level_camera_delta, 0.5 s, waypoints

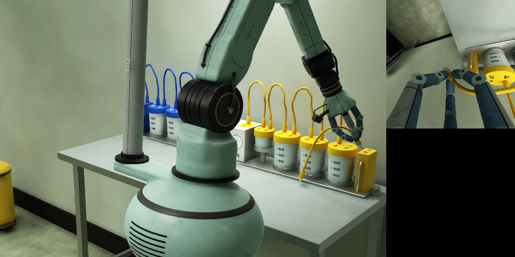R 480 451 1536, 48 88 -2, 3 1 100, 8, tips 0 -13 144, 11 5 146, -10 5 145. Base. Camera 676, 0 27 96, 100 0 0

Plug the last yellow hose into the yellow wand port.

R510515485492497521510t500520488i471484477m529484477 B500500500
